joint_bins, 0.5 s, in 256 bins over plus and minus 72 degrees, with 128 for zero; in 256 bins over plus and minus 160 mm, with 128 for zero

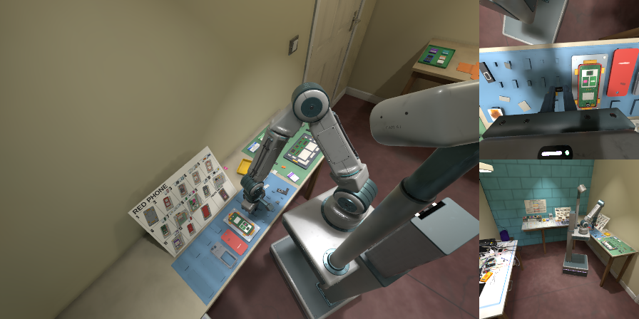R joints -21 33 41 132 -45 30 73, 262 304 71, 0 0 -100, -43 90 0, 15. Torso joints 531. Base. Camera -122 480 985, 58 -21 -79, -43 -90 -8

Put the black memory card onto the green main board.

104 138 120 120 121 127 150 29 128 128 128 128
